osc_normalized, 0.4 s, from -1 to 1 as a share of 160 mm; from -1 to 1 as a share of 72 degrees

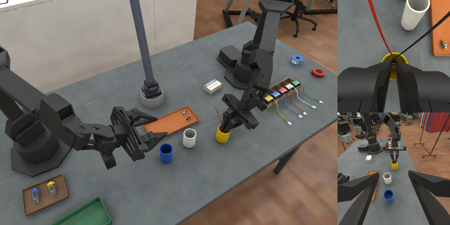R 331 -111 252, -7 89 -44, 100 8 0, 53. L 315 154 69, -1 -43 -90, -100 -2 2, 5. Camera 680 -249 750, -59 28 -76, 44 90 0

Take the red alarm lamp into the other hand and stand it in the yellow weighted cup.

[-0.001, -0.002, 0.000, 0.000, 0.000, 0.000, -0.61, -0.004, -0.020, -0.041, -0.002, 0.001, -0.003, 1.00]
